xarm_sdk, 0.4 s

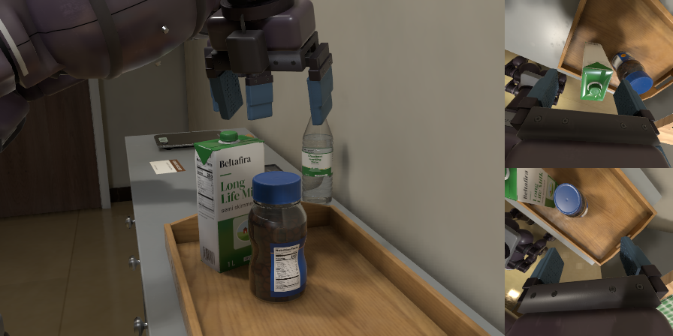R 665 -473 290, 22 25 -94, 77 -64 0, 94. L 687 -223 248, 5 1 -100, 31 -95 1, 92. Camera 504 -1012 380, 23 93 -27, 97 -25 -2
right.set_servo_cartesian([664.9, -473.1, 290.1, 179.7, -19.6, 50.1])
right.set_gripper_position(846)
left.set_servo_cartesian([686.5, -222.6, 248.3, 179.5, -2.6, 18.3])
left.set_gripper_position(833)

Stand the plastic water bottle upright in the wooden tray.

right.set_servo_cartesian([664.5, -472.8, 291.1, 179.6, -19.6, 50.1])
left.set_servo_cartesian([752.2, -154.4, 257.4, 178.9, -8.6, 11.1])
